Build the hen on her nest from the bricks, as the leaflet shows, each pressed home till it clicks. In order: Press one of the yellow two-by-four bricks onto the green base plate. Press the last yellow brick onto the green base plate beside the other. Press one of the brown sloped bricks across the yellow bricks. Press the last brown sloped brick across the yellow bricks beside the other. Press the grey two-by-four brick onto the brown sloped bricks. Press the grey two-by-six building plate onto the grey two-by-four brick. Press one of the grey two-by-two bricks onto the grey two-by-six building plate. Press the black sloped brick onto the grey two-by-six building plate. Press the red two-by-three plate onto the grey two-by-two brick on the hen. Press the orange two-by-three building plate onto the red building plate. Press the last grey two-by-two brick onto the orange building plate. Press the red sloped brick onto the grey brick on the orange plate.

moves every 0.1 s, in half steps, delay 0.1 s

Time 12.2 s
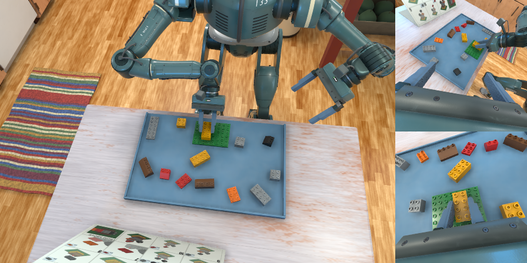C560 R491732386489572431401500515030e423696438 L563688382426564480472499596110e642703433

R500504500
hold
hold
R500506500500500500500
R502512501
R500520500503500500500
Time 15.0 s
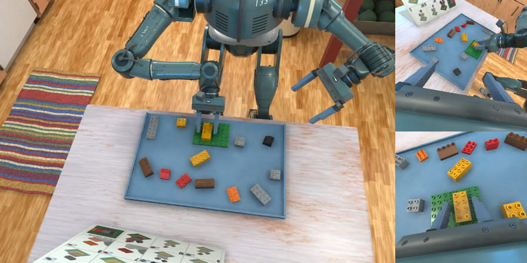C560 R491731386489572431401500515048e423696438 L563687382426564480472499596110e642703433

R493462462500472500532
R486470445498460499500
R486484438498452499500e455464534
R485492432498448499500e463466530
R485494432498448499500
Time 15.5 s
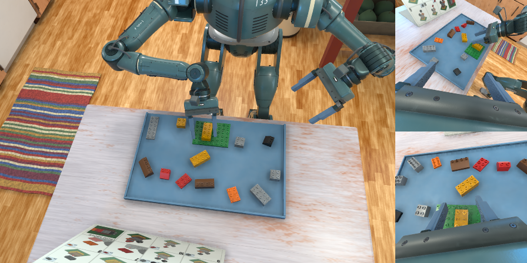C560 R488724374511571431401500484071e413687444 L563687382426564480472499596110e642703433

R486498438498452499500
R486500445498458499500
R492510464498474499500
R496516482498488499500
hold
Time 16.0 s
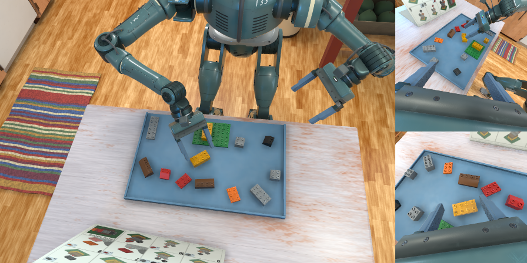C560 R485725361534570438412500452080e411684446 L563688382426564480472499596110e642703433

R500506500
hold
hold
R500508500
R500516500500498503500
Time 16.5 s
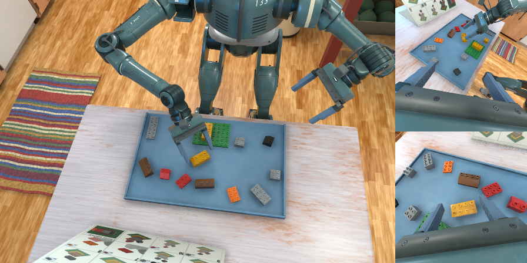C560 R485727361535570438413500451080e411685446 L563687382426564480472499596110e642703433

R500528500
R502536501
R502532501
R500522500
hold
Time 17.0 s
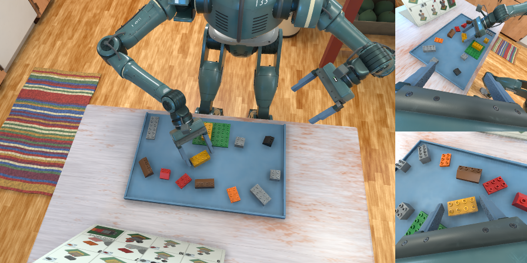C560 R485734361535571438413499450080e412688446 L563688382426564480472499596110e642703433

R500504500500500500460
R500500500500500500460
R500500500500500500460
R500500500500500500460
R500500500500500500490
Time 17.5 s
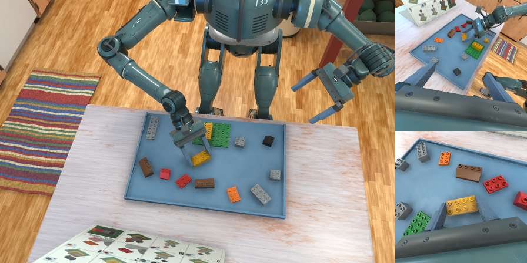C560 R485734361535571439413499450062e412688446 L563688382426564480472499596110e642703433

R500500500500500500490
R500498500500500500490
R502486501
R502470504500496500500
R511452518501482498500e490468503
R521442533501466498500e484458508
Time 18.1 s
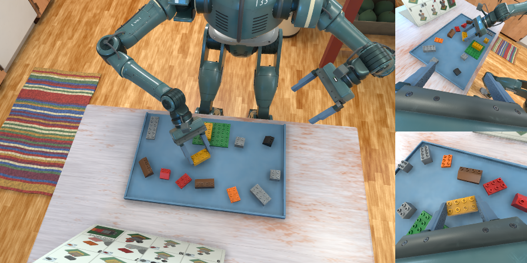C560 R486729362538571441416500446062e411685446 L563688382426564480472498596110e642703433

R531452545500454500500
R537472554500444500500
R539486558500440500500
R539492558500440497500
R541498559501440498500
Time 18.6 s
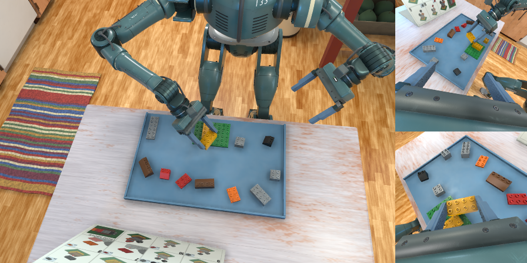C560 R495721376561571464450500413062e409681448 L563688382426564480473499596110e642703433

R539504558500442500500
R530522547500452500500
R521542533500466500500
R510544517500482500500
R504532505
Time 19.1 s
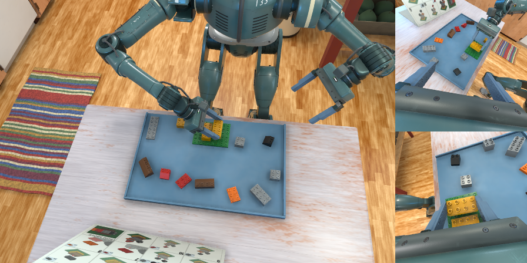C560 R502728386570571489484500401062e412687446 L563688382426564480472499596110e642703433

R502518501
R500506500
hold
hold
R496502499
R491504499
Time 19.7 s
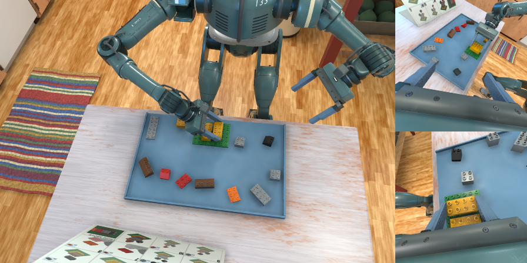C560 R502730386569571489485500401062e412688446 L563688382426564480472499596110e642703433

R491506499
R493504500
R494504501
R497504500
R500506500
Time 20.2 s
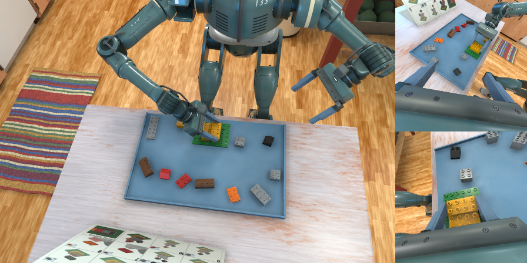C560 R500731386570571489485500401062e411689447 L563688382426564480472499596110e642703433

R500506500
hold
hold
hold
R500506500497500500500
R500510500
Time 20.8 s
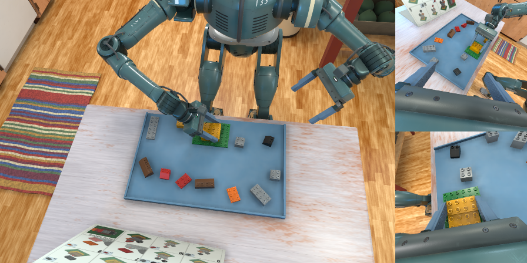C560 R500732386570571489485500401062e411689447 L563688382426564480472499596110e642703433

R500518500498500503500
R500526500498500506500
R500530500
R500528500502500501500
R500528500504500501500
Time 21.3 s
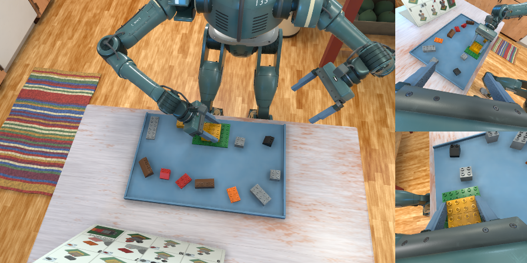C560 R500733386569571487485497401062e411690448 L563687382426564480472499596110e642703433

hold
R500526500504500505500
R500524500502500507500
R500514500500500503500
R500504500499500502500
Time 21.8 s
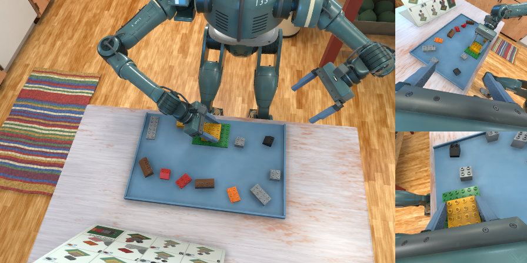C560 R500733386569571488485499401062e411690447 L563687382426564480472499596110e642703433

R500502500
hold
hold
R500500500500500500514
R500498500500500500518
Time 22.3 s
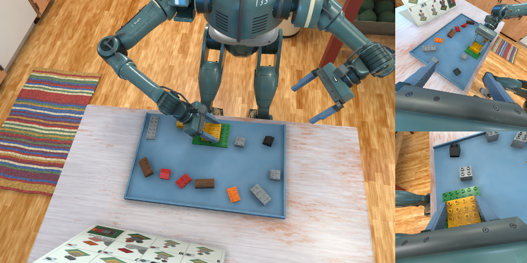C560 R500733386569571488485499401067e411690447 L563687382426564480472499596110e642703433

hold
hold
hold
R498498499
R498486499
R498470496500504500500
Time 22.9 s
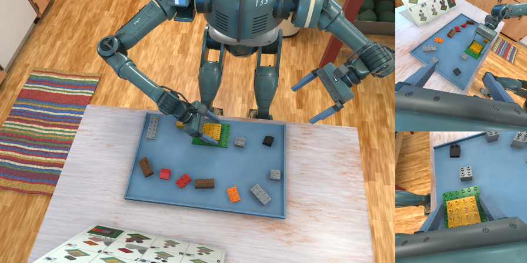C560 R500732386569571488485499401080e411689447 L563687382426564480472499596110e642703433

R497448483500514500500
R492436467500528500495e492458497
R487444446498542499500
R484468437501554498500
R483492431501558498500
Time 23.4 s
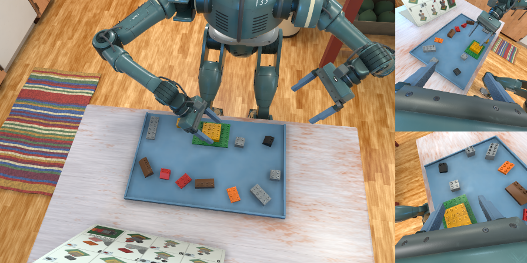C560 R498719376563571469457499410075e410681446 L563687382426564480472499596110e642703433

R483502431498560499500
R482510430498560499500
R480510429500560497500
R481512427500560497500
R481512427498560499500
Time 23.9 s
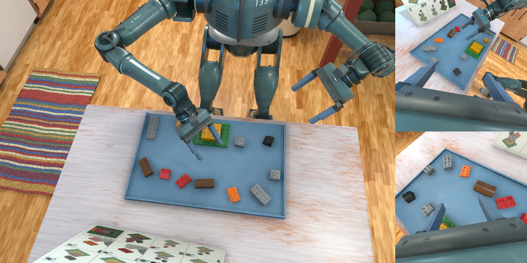C560 R493721358540570440417500444075e415680440 L563688382426564480472499596110e642703433

R483512428498562499500
R482510430498562499500
R481512434497556500500
R484514441497550500500
R489520460498534499500
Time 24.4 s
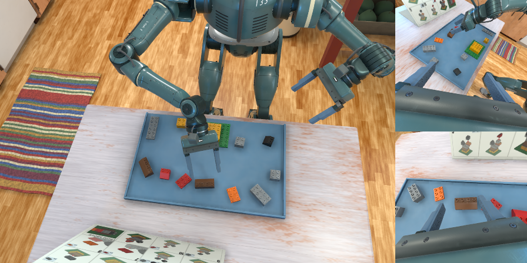C560 R488724340506568427400500491075e429685430 L563688382426564480472499596110e642703433

R494522481500518500500
R496516495
hold
hold
R502508501
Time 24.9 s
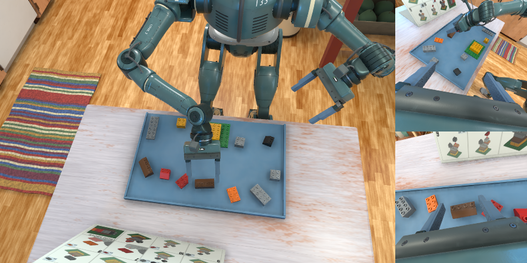C560 R488727338501568427400500499075e432686428 L563688382426564480472499596110e642703433

R500516500500502500500
R501528498
R503536500e504510501
R502532501
R499522502
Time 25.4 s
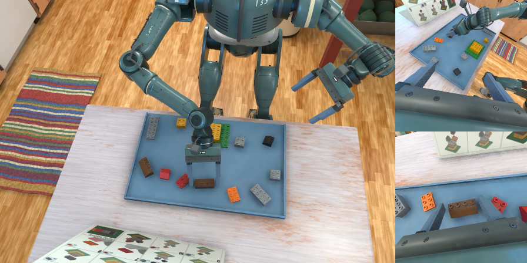C560 R488733338500568427400500500075e433689428 L563688382426564480472499596110e642703433

R499512502
hold
hold
R500498500500500500460
R500500500500500500460
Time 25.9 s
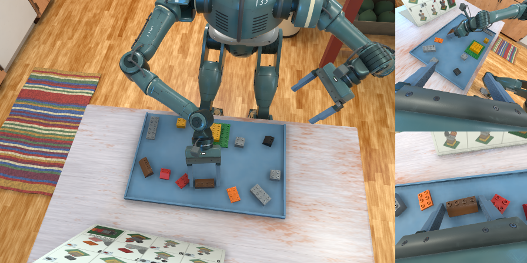C560 R488735338500568427400500500072e433690428 L563688382426564480472499596110e642703433

R500500500500500500460
R500500500500500500460
R500498500500500500490
R500488503500500500490
R500474510500500500490
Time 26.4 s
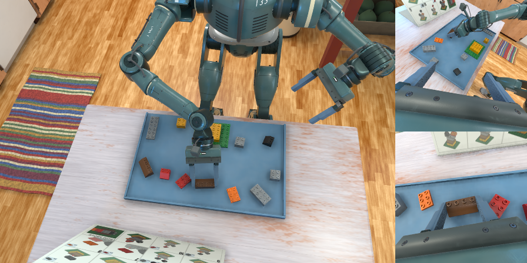C560 R488734338500568427400500500063e433689429 L563688382426564480472499596110e642703433

R505466538500504500500
R511468570500506500500
R514472597500508500500
R514478609500510500500e473496517
R515480615500512500500e481496513
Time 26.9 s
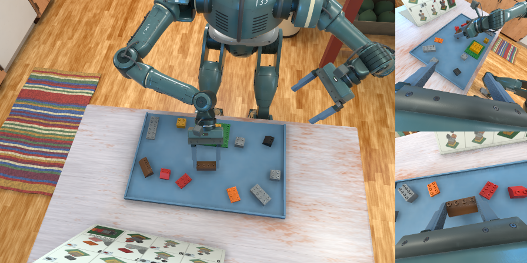C560 R491726356496568426400500505063e427688432 L563688382426564480473499596110e642703433

R515482615502512501500e490500507
R515482612502510501500e498504503
R514486607502510501500e504506498
R511492590501510498500e509500494
R509504569501508498500e513488489
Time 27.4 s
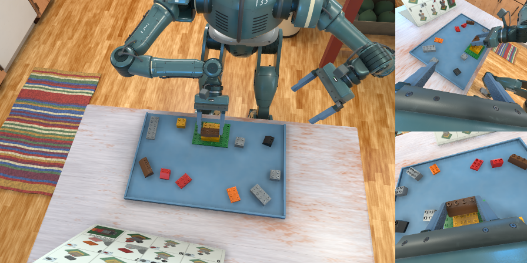C560 R494722384490568427401500514063e426688433 L563688382426564480473499596110e642703433

R506518539e509490491
R504524515
R500518503
hold
hold
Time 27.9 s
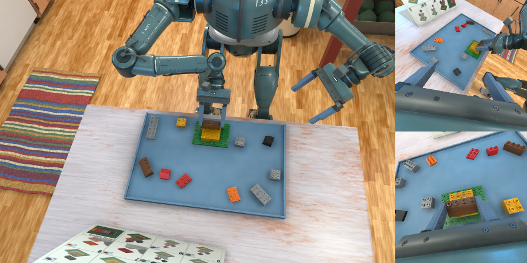C560 R495726389489568428401500516063e427688432 L563688382426564480472499596110e642703433

hold
R501504498498500499500
R501508498497498498500
R501508498
R500506500
R500506500
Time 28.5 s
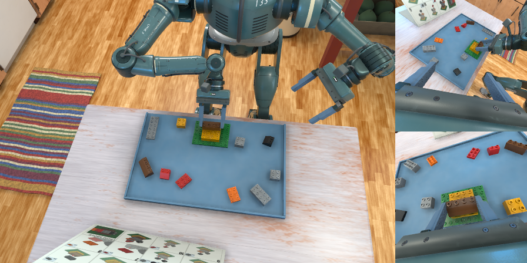C560 R495727389490567427401502515063e426689433 L563688382426564480472499596110e642703433

hold
R500504500
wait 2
R500508500500500497500
R500514500
R500524500501498498500
R500532500
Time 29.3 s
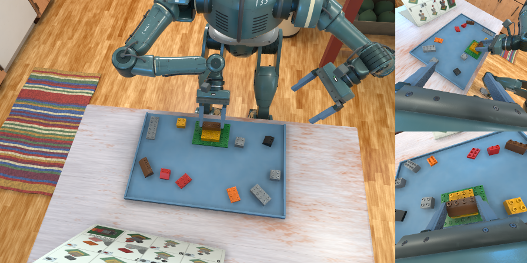C560 R495727389490566426401502515063e426689433 L563687382426564480472499596110e642703433

R500534500
R500536500508500493500
hold
R500536500512500494500
R500536500512500497500
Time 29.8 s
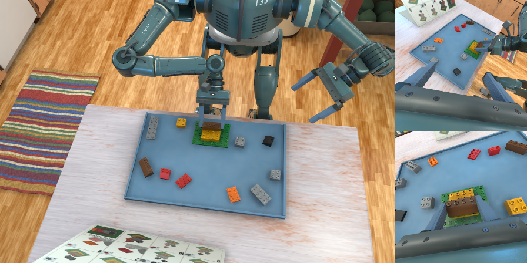C560 R495728388491565424401502514063e426690433 L563687382426564480473499596110e642703433

R500532500511500498500
R500522500508500499500
R499512502506500499500
R499510502
hold
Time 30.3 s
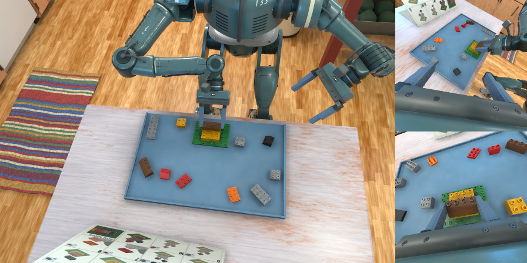C560 R495728388491566425401502515063e426690433 L563688382426564480472499596110e642703433

hold
hold
R499504502501500498500
R499500502
R499498502501502498500
R500500500500502500500
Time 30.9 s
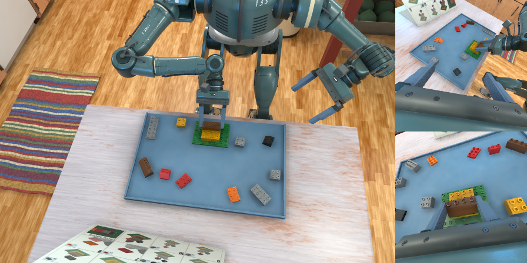C560 R495728389491567426401503515063e425690433 L563688382426564480472499596110e642703433

R500502500
R500504500
R500504500
hold
hold
R500506500500500500500
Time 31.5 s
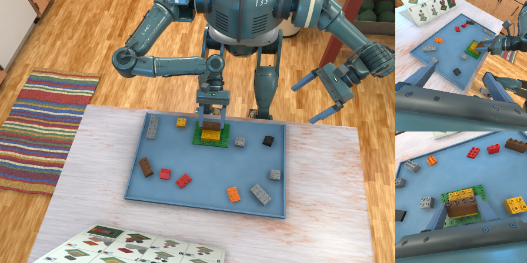C560 R495728389490566426401503515063e426690433 L563687382426564480472499596110e642703433

R500512500499500502500
R500520500
R500528500503500502500
R500532500506500499500
R500528500505500496500
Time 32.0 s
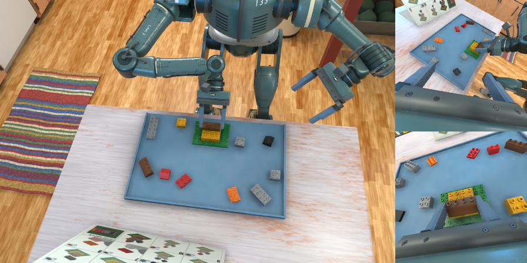C560 R495729389490564424401502515063e426691433 L563687382426564480472499596110e642703433

R500530500508500496500
R500530500510500497500
R500528500511500498500
R500526500510500500500
R500516500506500499500e500498500
R500506500503500500500e498492499
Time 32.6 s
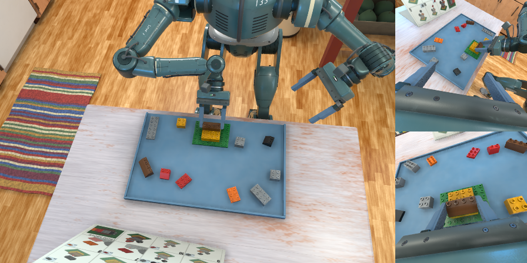C560 R495729389490565424401502515063e426691433 L563687382426564480472499596110e642703433

R500504500
hold
hold
R500502500503500500513
R500500500503500500517
hold
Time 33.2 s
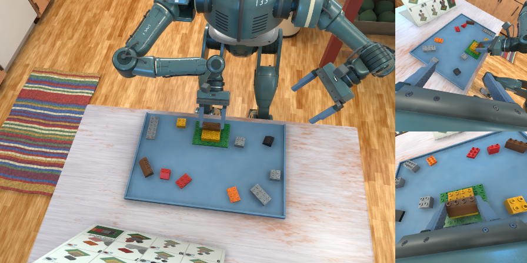C560 R495729389490565425401502515072e426690433 L563687382426564480472499596110e642703433

hold
hold
R500498500
R498488499
R497474498
R489452492500506500500
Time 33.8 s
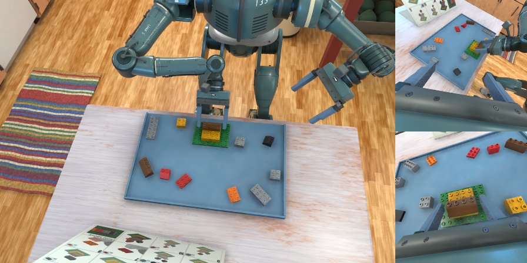C560 R495727388490566425401502515080e426688433 L563687382426564480472499596110e642703433

R476438485500512500500e492454494
R450444471502524501500e487442498
R425464457502536501500e481456506
R412490451502542501500e484466508
R407506447503544500500e490472507
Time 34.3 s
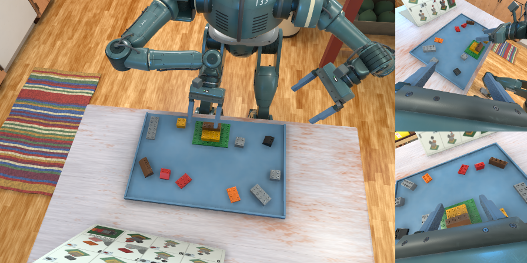C560 R483715382475566429406502534080e422677433 L563688382426564480472499596110e642703433

R407514444503544500500e490486507
R406518446503544500500e494500505
R409518448502544501500
R409516448502544501500
R409516448503544500500
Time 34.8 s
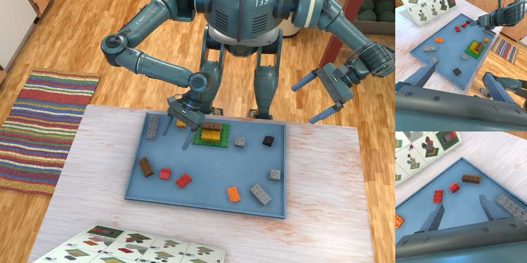C560 R459719368450568446427501568080e421677434 L563688382426564480472499596110e642703433

R409516448501544498500
R418516453500538500500
R429518458500532500500
R456522473500520500500
R482522487500510500500
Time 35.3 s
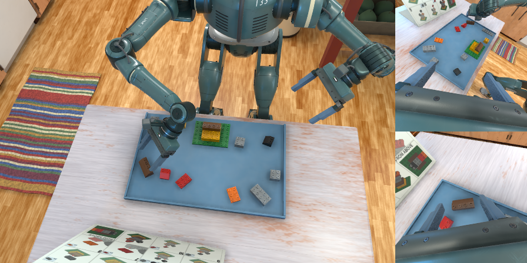C560 R437723356436569467455500589080e425679431 L563688382426564480472499596110e642703433

R497514498
hold
R502502501
hold
hold
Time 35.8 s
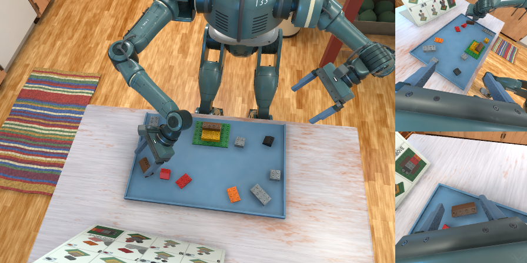C560 R436726355435569469457500590080e426680431 L563688382426564480472499596110e642703433

hold
R501506498
R501516498
R502528501
R502536501
R500532500
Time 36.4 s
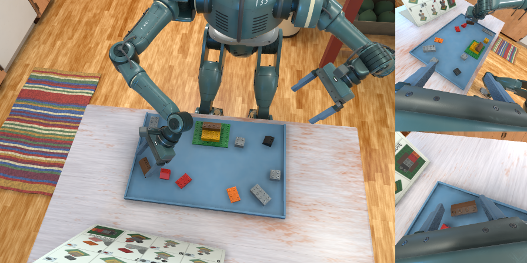C560 R437730355435569469457500590080e427682431 L563688382426564480472499596110e642703433

R500524500
hold
R500504500501500498460
R500500500501500498460
R500500500500500500460
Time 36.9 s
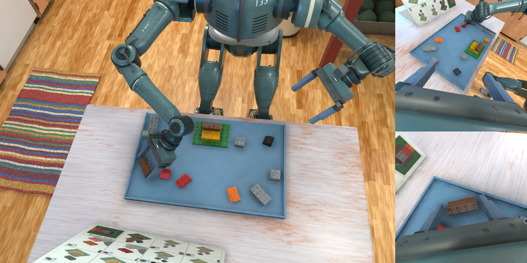C560 R437734355435570469457500590072e427684431 L563688382426564480472499596110e642703433

R500500500500500500460
R500500500500500500490
R500500500500500500490
R500498500500500500490
R500488500
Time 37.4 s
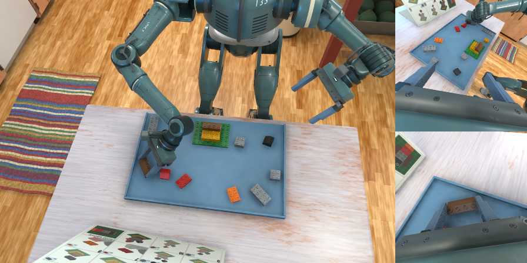C560 R437734355435570469457500590062e427684431 L563688382426564480472499596110e642703433

R503474502500498500500
R515456506500492500500
R532444514500484500500
R558452525500472500500e484472508
R580470536500460500500e483476510
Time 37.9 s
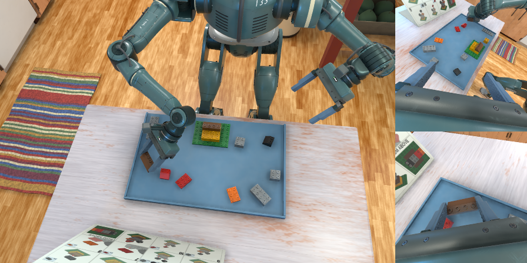C560 R443724358439570462446500584062e424679432 L563688382426564480473498596110e642703433

R594486541500454500500e486488509
R595494542500454500500
R595494542500454500500
R597496543500452500500
R598496542501454498500
